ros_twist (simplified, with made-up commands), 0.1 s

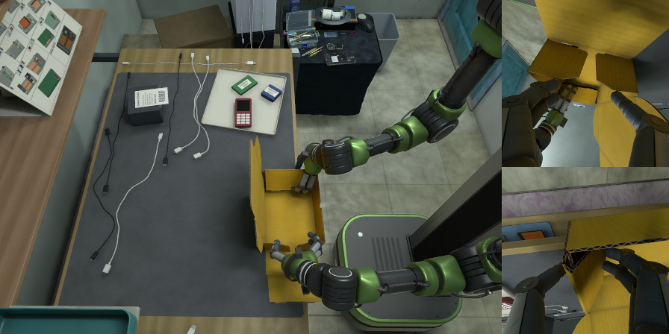R 493 -101 835, 35 7 -93, -3 100 7, 41, tips 0 -24 144, 12 36 144, -12 32 146. L 517 125 890, 3 -75 -67, 99 11 -9, 76, tips 0 47 145, 12 -46 146, -12 -46 146. Base. Camera 623 476 1890, 1 -51 -86, -100 -1 -1

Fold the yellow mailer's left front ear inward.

right_twist: {linear: {x: 0.005, y: 0.025, z: 0.035}, angular: {x: 0.43, y: -0.12, z: 0.04}}
right_gripper: {position: 0.044}
right_thumb: {thumb_x: 0.000, thumb_y: -0.034, thumb_z: 0.000}
right_index: {index_x: 0.000, index_y: 0.013, index_z: 0.002}
right_middle: {middle_x: 0.000, middle_y: 0.022, middle_z: 0.001}
left_twist: {linear: {x: 0.004, y: -0.003, z: -0.030}, angular: {x: 0.00, y: 0.00, z: 0.00}}
left_gripper: {position: 0.076}
left_thumb: {thumb_x: 0.000, thumb_y: 0.000, thumb_z: 0.000}
left_index: {index_x: 0.000, index_y: 0.000, index_z: 0.000}
left_middle: {middle_x: 0.000, middle_y: 0.000, middle_z: 0.000}
cmd_vel: {linear: {x: 0.000, y: 0.000}, angular: {z: 0.00}}
